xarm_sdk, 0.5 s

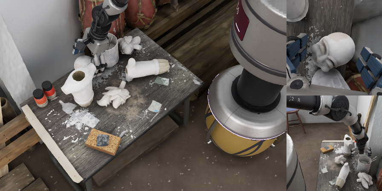R 679 -21 69, 37 12 -92, 62 -77 15, 113. Camera 418 779 1105, 3 -54 -84, -100 -5 0
arm.set_servo_cartesian([679.0, -21.5, 69.5, 170.9, -20.8, 42.2])
arm.set_gripper_position(803)

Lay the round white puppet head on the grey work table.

arm.set_servo_cartesian([687.2, -21.0, 52.9, 170.7, -21.0, 42.2])
